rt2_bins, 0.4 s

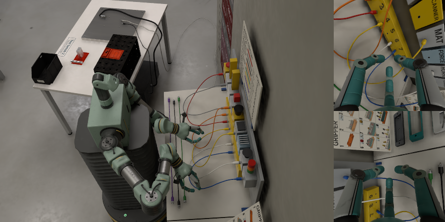R 443 -371 1002, 52 -50 -70, -50 48 -72, 28, tips 0 -22 147, 19 11 146, -19 11 147. L 486 -52 992, 81 7 -58, 57 5 82, 25, tips 0 21 147, 18 -10 146, -18 -10 147. Base. Camera 447 -1100 2553, -7 62 -78, 99 -2 -11

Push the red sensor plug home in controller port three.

0 128 128 128 128 128 126 204 128 128 128 128 128 128 128 128 128 128 128 128 128 128 128 209 128 128 128 128 128 128 128 128 128 128 128 128
